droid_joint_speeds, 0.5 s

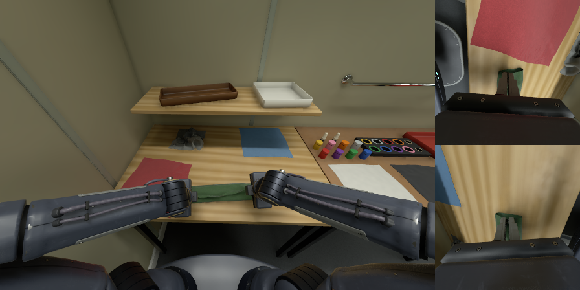R joints -17 -1 11 135 -49 38 -33, 356 -138 33, 47 3 -88, -88 -6 -47, 6. L joints -32 1 9 137 -52 46 -12, 331 112 31, 47 3 -88, 88 6 47, 2. Torso joints 309. Base. Head 0 42. Camera 54 0 550, 74 0 -67, 0 -100 0

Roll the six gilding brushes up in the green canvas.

[0.00, 0.00, 0.00, -0.01, 0.00, 0.00, -0.01, 0.85, 0.00, 0.00, 0.00, 0.00, 0.00, 0.00, 0.00, 0.87, 0.000, 0.000, 0.000, 0.000, 0.00, 0.00]
